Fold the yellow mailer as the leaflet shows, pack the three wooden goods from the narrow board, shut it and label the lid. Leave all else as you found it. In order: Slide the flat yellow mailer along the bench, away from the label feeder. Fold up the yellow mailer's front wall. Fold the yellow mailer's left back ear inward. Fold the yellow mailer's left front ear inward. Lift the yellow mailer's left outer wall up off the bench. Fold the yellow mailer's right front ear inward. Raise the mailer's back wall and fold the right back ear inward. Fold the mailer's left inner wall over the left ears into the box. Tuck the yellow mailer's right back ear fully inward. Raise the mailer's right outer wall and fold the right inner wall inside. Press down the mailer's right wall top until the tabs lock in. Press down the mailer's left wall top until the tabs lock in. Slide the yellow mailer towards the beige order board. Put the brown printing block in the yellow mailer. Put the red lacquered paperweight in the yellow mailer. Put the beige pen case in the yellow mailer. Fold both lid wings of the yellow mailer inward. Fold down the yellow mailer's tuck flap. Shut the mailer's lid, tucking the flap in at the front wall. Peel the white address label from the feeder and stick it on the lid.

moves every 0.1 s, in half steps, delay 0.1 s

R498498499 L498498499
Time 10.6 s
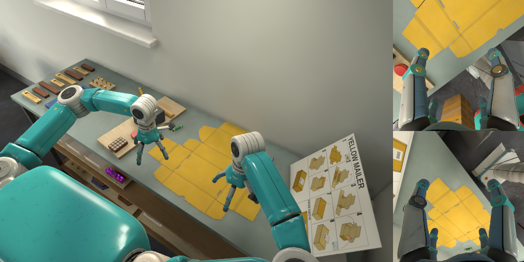C546 R539667353500600500413500549126t500427623i572500623m500572623r428500623e556626283 L464681402499600500587500451126t500573623i573500623m500427623r427500623e397641424

R499492497 L498494499
R499482497e504496502 L499482497e499486497
R499470497e505488503 L499468497e498470495
R499460497e504478505 L499458497e498460495
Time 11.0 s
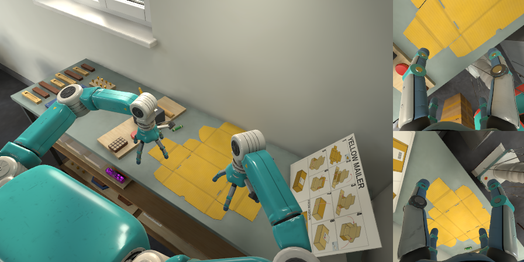C546 R539665353499600500413500549126t500427623i572500623m500572623r428500623e556626283 L464678402499600500587500451126t500573623i573500623m500427623r427500623e397640424

R499450497501500498500e503472504 L498452499e498456495
R498444499e502468505 L498444499e499452493
R498450499e502468505 L499450497e498454495
R498456499e501466503 L499456497e498456495
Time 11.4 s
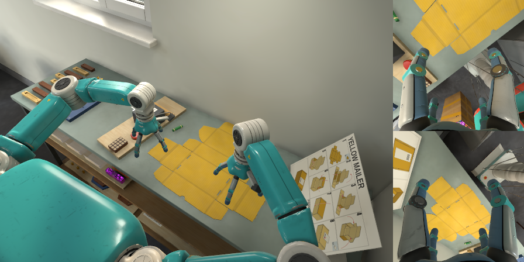C546 R538654353500600500413500549126t500427623i572500623m500572623r428500623e557620284 L464668402499600500587500451126t500573623i573500623m500427623r427500623e397630423

R499458497e502466501 L500458500e497458496
R499456497e502466501 L498456499e497458496
R500454500e501464503 L499454497e497456496
R500456500e501464503 L499456497e500458496
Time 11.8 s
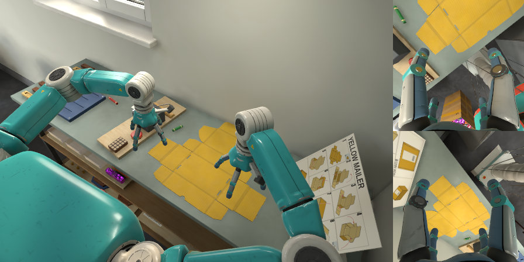C546 R538645352500600500413500549126t500427623i572500623m500572623r428500623e557613284 L464659402499600500587500451126t500573623i573500623m500427623r427500623e396620422

R498458499e501466503 L500458500e499458497
R499458497e501466503 L500458500e499458497
R499456497e501466503 L499456497e499458497
R498454499e501466503 L499454497e499458497
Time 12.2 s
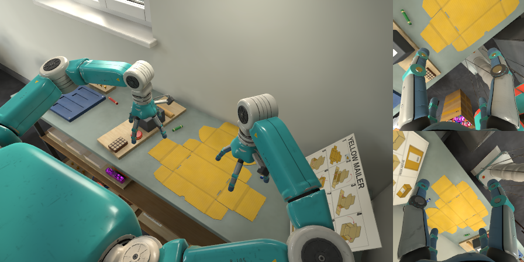C546 R539636353500600500413500549126t500427623i572500623m500572623r428500623e557605285 L464650402499600500587500451126t500573623i573500623m500427623r427500623e396611421

R498458499e502468505 L498458499e499460497
R500466500e503472504 L498466499e498464499
R501478498e504480502 L498478499e497474501
Re502492501 L501490498
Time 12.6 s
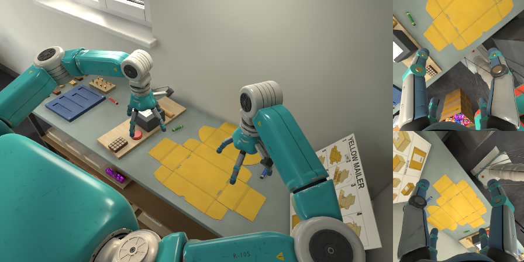C546 R539628353500600500413500549126t500427623i572500623m500572623r428500623e558598286 L464642402499600500587500451126t500573623i573500623m500427623r427500623e396602420

hold
hold
R498494499 L498494499
hold
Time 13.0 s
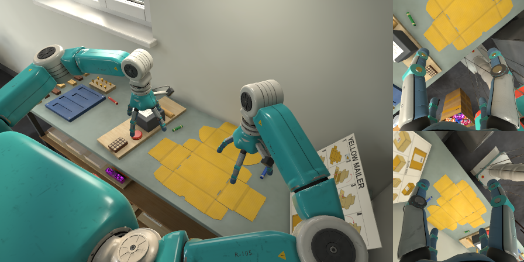C546 R539628353500600500413500549126t500427623i572500623m500572623r428500623e558597286 L464642402499600500587500451126t500573623i573500623m500427623r427500623e396601421

B500500498
B501500489
B502500475
R500496496 B503499468
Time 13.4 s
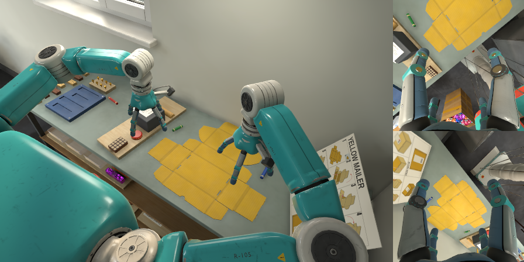C546 R539628351500600500414500551126t500427623i572500623m500572623r428500623e558597285 L466642402499600500586500449126t500573623i573500623m500427623r427500623e397601421

L500496496 B502498475
hold
hold
R496496498
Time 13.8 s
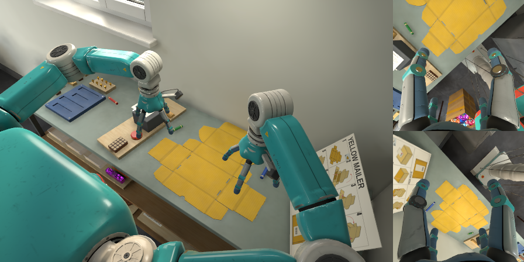C546 R541628345500600500417500555126t500427623i572500623m500572623r428500623e555597276 L471642400499600500583500444126t500573623i573500623m500427623r427500623e404601423

hold
hold
hold
hold
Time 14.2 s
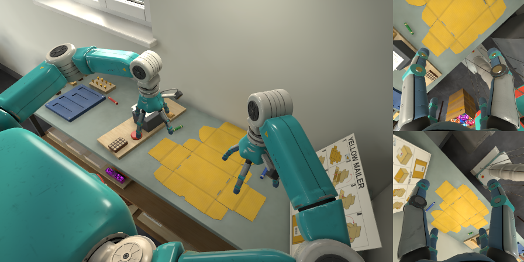C546 R541628345500600500417500555126t500427623i572500623m500572623r428500623e555597277 L471641400499600500583500444126t500573623i573500623m500427623r427500623e404601423

hold
B500500500
L500500496498500499500
L502506488494500499500
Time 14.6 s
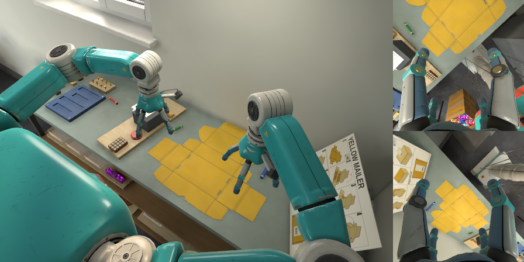C546 R541628345500600500417500555126t500427623i572500623m500572623r428500623e555597277 L471641400499600500583500444126t500573623i573500623m500427623r427500623e404601423

L505514478487500500500e502508501
L507520470480500499500e499508502
L510524460475500496500e498512504
L510526451469498495500e500520504
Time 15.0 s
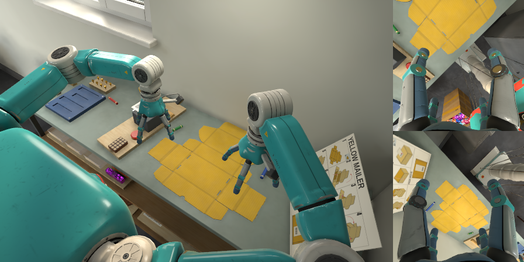C546 R541628345500600500417500555126t500427623i572500623m500572623r428500623e555597277 L472645394500599488583493445126t500573623i573500623m500427623r427500623e404602423

L512528443463496496500e500524504
L514528435459492496500e503526504
L519526431453488495500e500526504
L521522427447484497500e497532505
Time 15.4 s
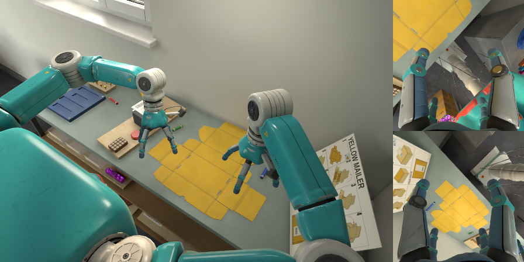C546 R541628345500600500417500555126t500427623i572500623m500572623r428500623e555597277 L475651383504593465585478451126t500573623i573500623m500427623r427500623e405607424

Re500500500 L525518427445478498500e501536503
L532512431444470499500e500536504
L539508439443464501500e495540504
L545506449441458505500e499542502
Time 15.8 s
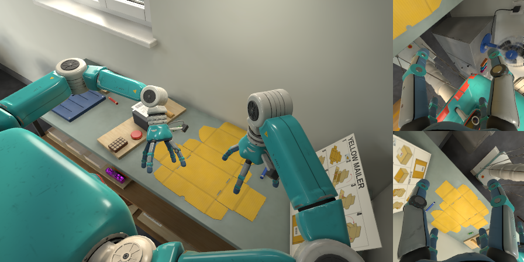C546 R541628345500600500417500555126t500427623i572500623m500572623r428500623e555597276 L482655365516568428591462484126t500573623i573500623m500427623r427500623e405614425

L553508465440452507500e500544500
L558512481442444510500e492544502
L562518499447438515500e496546500
L563522518451436519500e496540498
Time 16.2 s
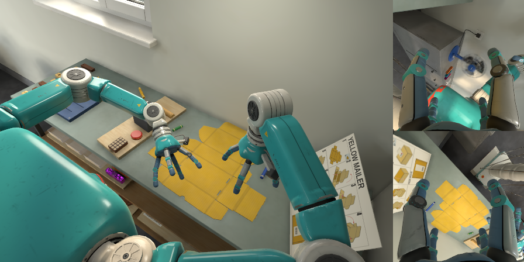C546 R541628345500600500417500555126t500427623i572500623m500572623r428500623e555597276 L495657358543535417590473535126t500573623i573500623m500427623r427500623e404623425

L560528532457434520500e496532498
L553536544464432524500e496524500
L544542553472432528500e496518500
L534542559479434532500
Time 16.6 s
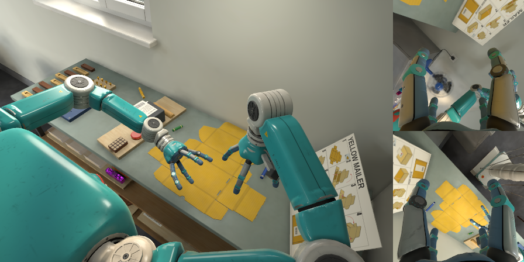C546 R541628345500600500417500555126t500427623i572500623m500572623r428500623e555597276 L508665366575524439563504578126t500573623i573500623m500427623r427500623e404630425

L519544558486440535500
L503544554492444536500e500498500
L487540545497450539500e500500500
L471542537501460546500e502490501
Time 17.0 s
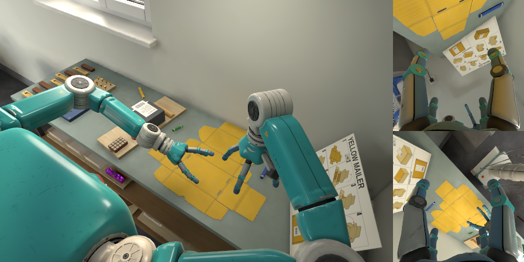C546 R541628345500600500417500555126t500427623i572500623m500572623r428500623e555597276 L512675379587542472520523595126t500573623i573500623m500427623r427500623e404630425

L456538527503468549500e504484500
L444536516505474550500e504480500
L433532507507482551500e504478500
L425528501507488551500e504478500
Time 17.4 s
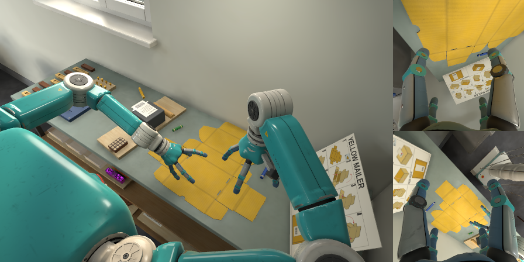C546 R541628345500600500417500555126t500427623i572500623m500572623r428500623e555597276 L501685385570571492489521597126t500573623i573500623m500427623r427500623e404628425

L419520495507492551500e502480501
L417514490505496550500e503486499
L418508488504502548500e503488499
L422504488504504543500e503488499
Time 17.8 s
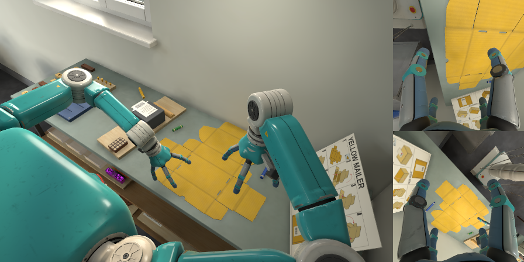C546 R541628345500600500417500555126t500427623i572500623m500572623r428500623e555597276 L483690384539592498479510597126t500573623i573500623m500427623r427500623e404624425

L428498487502506539500e503490499
L436494489502506535500
L444492491503506529500
L455492492501506523500
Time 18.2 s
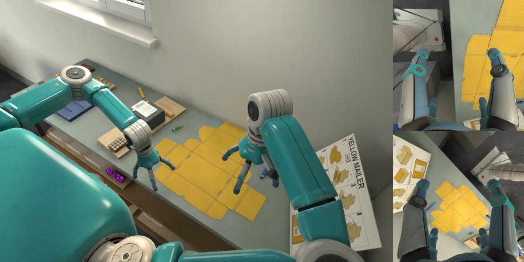C546 R541628345500600500417500555126t500427623i572500623m500572623r428500623e555597276 L467690382512599500482502598126t500573623i573500623m500427623r427500623e405621425

L467492494500504518500
L480494496501504512500e500504500
L490496497
hold
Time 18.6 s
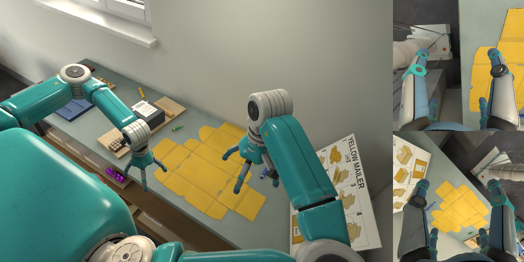C546 R541628345500600500417500555126t500427623i572500623m500572623r428500623e555597276 L461689381500600500485500599126t500573623i573500623m500427623r427500623e405620425

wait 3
L499496497
hold
hold
L498496499
hold
hold
R500524518500494500500 L504504493503498499500t500492500i492500500m500508500r508500500
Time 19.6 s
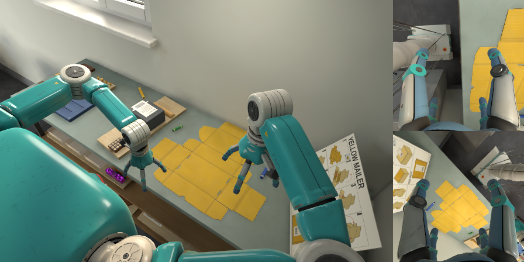C546 R541628345500600500417500555126t500427623i572500623m500572623r428500623e555597276 L460689381500600500485500599126t500573623i573500623m500427623r427500623e405620425

R502552539500486500500 L508510489504498497500t500488500i488500500m500512500r512500500
R505576559500480500500 L514516487507498495500t500489500i489500500m500511500r511500500
R505588571500478500500 L516520483510498494500t500491499i489500499m500511499r511500499
R503596576500476500500 L517522482510498494500t500494500i489500500m500511500r511500500
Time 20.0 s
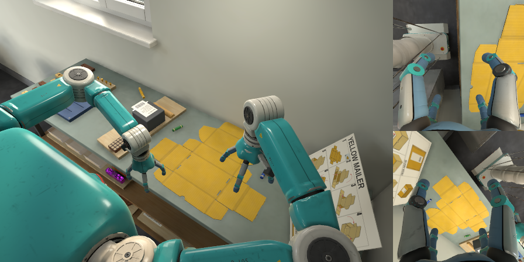C546 R542641355500600500411500546126t500427623i572500623m500572623r428500623e557601283 L463692379503600504484496599108t500561623i561500623m500439623r439500623e407621423

R503598576501476498500 L517522482510496494500t500495500i489500500m500511500r511500500
R503598574501476498500 L517522482508496493500t500495500i489500500m500511500r511500500
R503596574500474500500 L517522482508498493500t500494500i495500500m500505500r505500500
R502596573500474500500 L517522482511500492500t500492500i495500500m500505500r505500500
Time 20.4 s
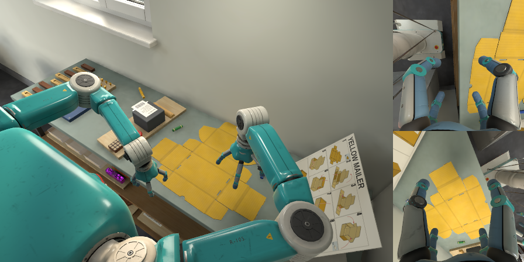C546 R543663372500600500404500529126t500427623i572500623m500572623r428500623e556613298 L467697375507599511481490598089t500554623i548500623m500452623r452500623e413624419

R503596574501474498500 L517520482511498492500i499500500m500501500r501500500
R503596574503474499500 L517520482510498494500t500495500i485500498m500515498r515500498
R503596574503472499500 L515522481510498494500t500501500i498500500m500502500r502500500
R503596574501470498500 L515522481510500494500t500497500i494500500m500505500r506500500
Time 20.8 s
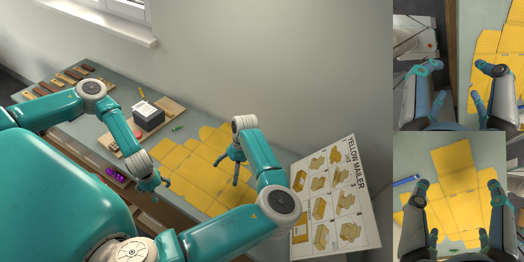C546 R544685388500600500400500509126t500427623i572500623m500572623r428500623e551625314 L471702372512597519480484597074t500547623i541500623m500459623r459500623e418626414

R504594573500470500500 L517520482508500493500t500498500i505500501m500495501r495500501
R501578562500474500500 L513516484508498493500i504500500m500496500r496500500
R501556546501480498500 L508512489
R501526523503488499500 L505504491504500497500
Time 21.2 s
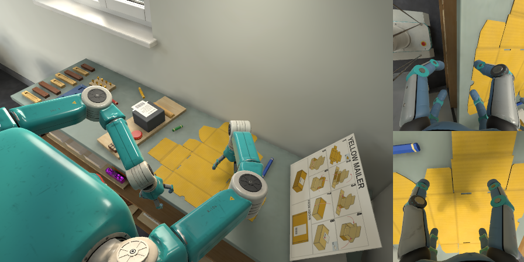C546 R544704403500600499401499488126t500427623i572500623m500572623r428500623e539636330 L474707368516595525478479595075t500545623i543500623m500457623r457500623e423630409

hold
hold
hold
hold
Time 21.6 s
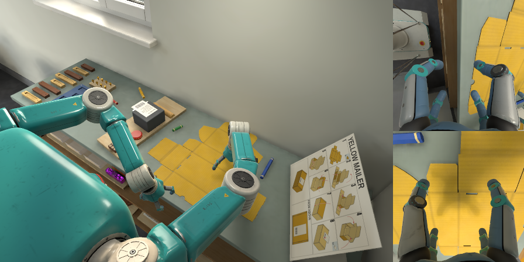C546 R545706405500600500401500485126t500427623i572500623m500572623r428500623e535637334 L474707368517595526478478595076t500545623i545500623m500455623r455500623e424630407

hold
hold
R498494499
hold
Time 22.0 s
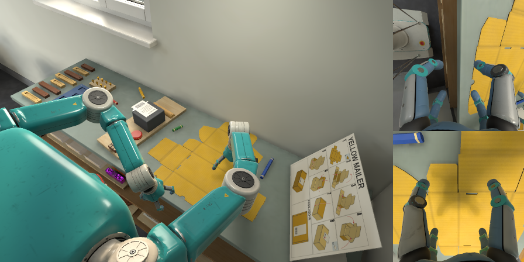C546 R545706405500600500401500485126t500427623i572500623m500572623r428500623e535637334 L474707368517595526478478595076t500545623i545500623m500455623r455500623e424630408

hold
hold
R499516502
R498538504
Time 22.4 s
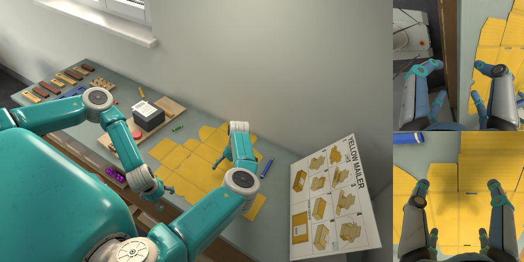C546 R545706405500600500401500485126t500427623i572500623m500572623r428500623e535637334 L474707368517595526478478595076t500545623i545500623m500455623r455500623e424630408

R498548504
R500546504500502500500
R498540504
R497530501
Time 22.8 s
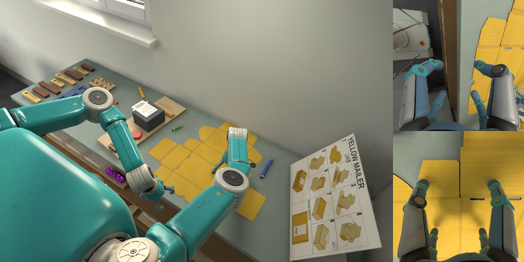C546 R545717406499600500401499486126t500427623i572500623m500572623r428500623e529642337 L474707368517595526478478595076t500545623i545500623m500455623r455500623e424630408

R498516499
R499510497 L500498500
R499510497498500499500
hold
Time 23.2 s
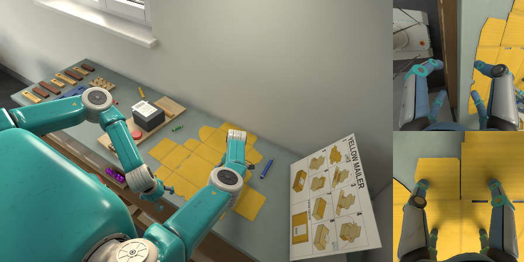C546 R545719407500600501401500486126t500427623i573500623m500573623r427500623e526644339 L474707368517595526478478595076t500545623i545500623m500455623r455500623e424630408

hold
R499510497
R497510496m500499501
R490510488498498499500i499500501
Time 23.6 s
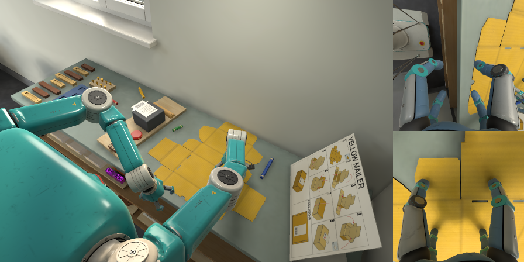C546 R545719407500600501401500486126t500427623i573500623m500573623r427500623e526644339 L474707368517595526478478595076t500545623i545500623m500455623r455500623e424630408

R483510477m500498501
R471512464498496499500
R464512453498494499500i499500500
R461512450498492499500
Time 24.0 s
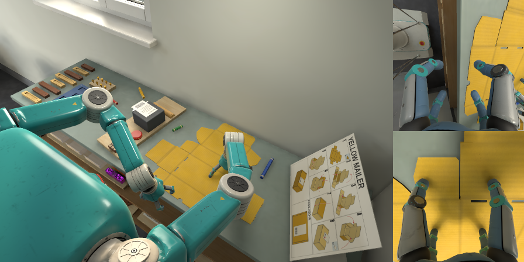C546 R541718402500600501401500484126t500427623i573500623m500573623r427500623e533644334 L474707368517595526478478595076t500545623i545500623m500455623r455500623e424630408

R463512451m500499500
R469510456499494497500t500501501
R474510464t500502501r502500501
R484510475
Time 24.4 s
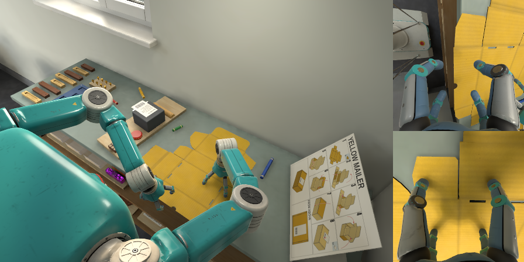C546 R534719394500600500402500480126t500426623i572500623m500573623r426500623e540644325 L474707368517595526478478595076t500545623i545500623m500455623r455500623e424630408

R493510487500498500500m500498501
Rr503500501
hold
hold
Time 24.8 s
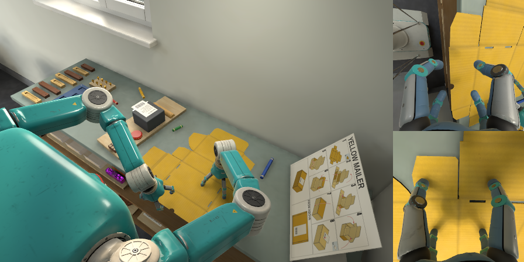C546 R533719393500600501402500480126t500426623i573500623m500573623r426500623e542644323 L474707368517595526478478595076t500545623i545500623m500455623r455500623e424630408

R498510495r503500501
R499510497t500503500
R494510494498496499500
R489510492t500503501m500497502r503500502
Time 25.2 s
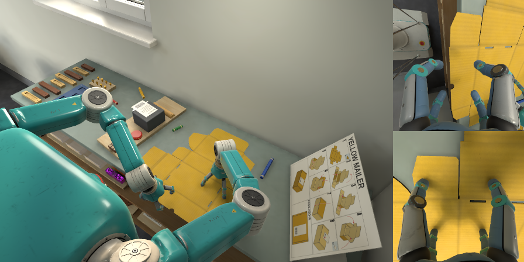C546 R533719393500600500402500479126t500427623i573500623m500573623r427500623e541644324 L474707368517595526478478595076t500545623i545500623m500455623r455500623e424630408

R485510490500494500500
R484510487r504500502
R488510489499496497500
hold
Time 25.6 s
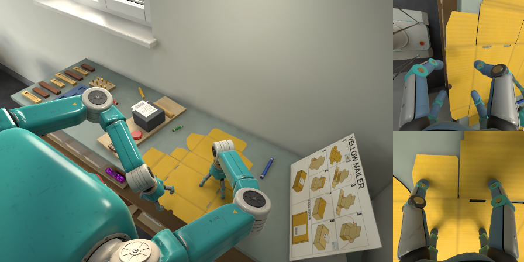C546 R531718393499600501403499477126t500427623i573500623m500572624r427500623e542644323 L474707368517595526478478595076t500545623i545500623m500455623r455500623e424630408

Rm500498500
Ri498500501
Rt500501501 L498500499
R498496495 L496516498506500497500
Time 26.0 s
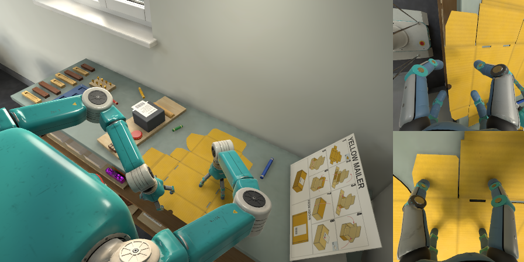C546 R531718393499600501403500477126t500428623i573500623m500572623r428500624e542644323 L474707368517595526478478595076t500545623i545500623m500455623r455500623e424630408

R501482498500500500500r503500501 L493534496514500491500
R505480503500506500500t500501500 L490548493518502487500
R506486506499508497500t500499499i501500500m500501500r499500499 L489558494524502485500
R504498505499506497500r498500499 L502546513525500484500
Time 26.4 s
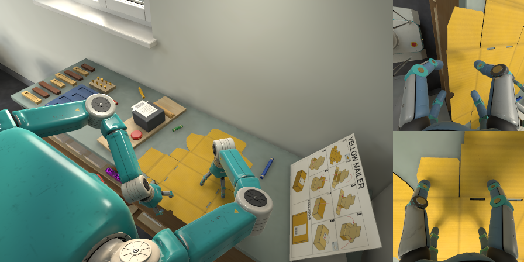C546 R532716393499600500402500479126t500429624i572500624m500571624r430500624e542643323 L473716367524590536477470592076t500545623i545500623m500455623r455500623e425634405

R504506502r497500499 L516524529521500486500
R503516499m500501500 L515488526511500492500
R501522498 L507456513e501468512
R499514497 L507444513499500502500e500454516
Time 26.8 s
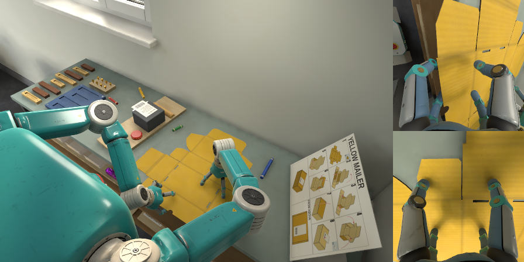C546 R533718394500600500402500481126t500428623i573500623m500573623r427500623e541643324 L475718372531583546474461588077t500545623i545500623m500455623r455500623e427638401

Ri499500500 L514446521496500503500e492460523
Rm500499500 L522450532493500505500e485466528
Ri498500500 L529456540490500506500e482464529
Rm500498500 L533464545487500507500i497500500m500503500
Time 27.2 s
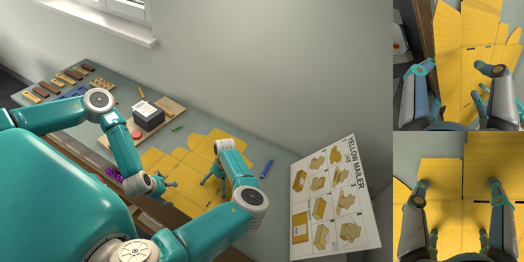C546 R533718394499600500402499482126t500427623i574500623m500574623r427500623e541644324 L478708377528586542476464590078t500545623i547500623m500453623r455500623e426629406

L533472549485498510500
Ri497500501m500498501 L535482553483498511500i495500500
L537494554480500512500m500505500
Rr501500500 L535506553487500507500
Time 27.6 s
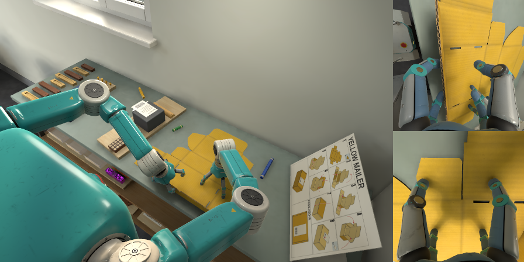C546 R533719394500600500402500482126t500427623i574500622m500573622r426500623e541644324 L485704386521592532478472594079t500545623i547500623m500453623r455500623e422625410

Ri497500502 L533514549i495500501m500505501
L526518541i495500501m500506501
Rr502500500 L520518531503498499500i495500500
Rt500501501m500497502 L511510517m500506500
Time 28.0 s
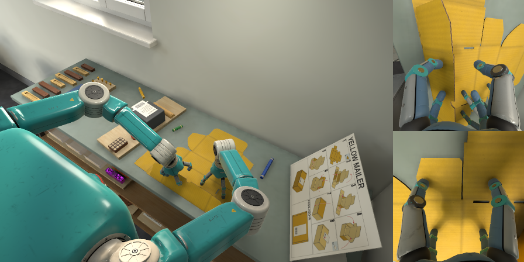C546 R533719394500600501402500482126t500427623i574500623m500573623r427500623e541644324 L491707395519594528479476595078t500545623i545500624m500454624r455500623e421628411

hold
Rr502500501 L502502505501500498500m500506500
Ri496500501
Li498500500m500506499
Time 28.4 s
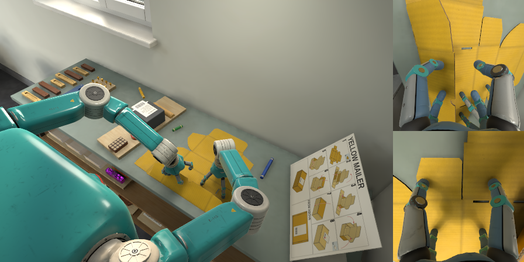C546 R533719394500600500402500482126t500427623i573500623m500573623r427500622e541644324 L492707396520594529479476595077t500545623i543500623m500455624r455500623e422628411

hold
Lm500506499
Li498500500
Rm500497501 L502498505499498502500i499500500
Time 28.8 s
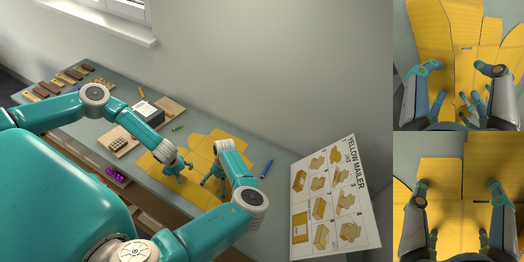C546 R533719394500600500402500482126t500427623i573500623m500573623r427500623e541644324 L492707396520594529479476595076t500545623i544500623m500456623r455500623e422628411

Ri496500502r502500502 L503476506484498512500
L503448506467500523500
Rt500502500 L496434507459500526500i501500500
Rm500497501 L488438510463502523500m500502500
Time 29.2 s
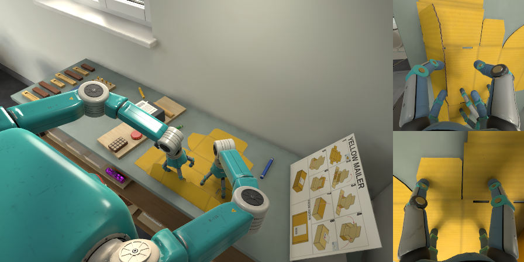C546 R533718394500600501402500482126t500427623i573500623m500573623r427500623e541644324 L492700397508599514480488597073t500545623i543500623m500458623r455500623e421627411

L473458517478510516500i502500500m500498501
R497508496 L458480528493520505500m500496501
R494492494 L451490533498524499500i501500500e455486542
R487476491500500500500r502500500 L451492533500524500500
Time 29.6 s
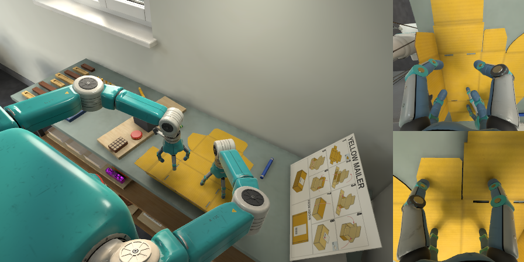C546 R532718394500600501402500482126t500428623i573500623m500572623r427500624e541644324 L485693401500600500491500600074t500545623i544500623m500457623r455500623e417624416

R466474479t500499500i499500501 L452490531500526500500
R444480468t500499500i502500499m500501499r499500499 L450492530500526500500
R433490460m500502499 L449494532500524500500
R437498462498498499500i502500499 L449498532502524501500
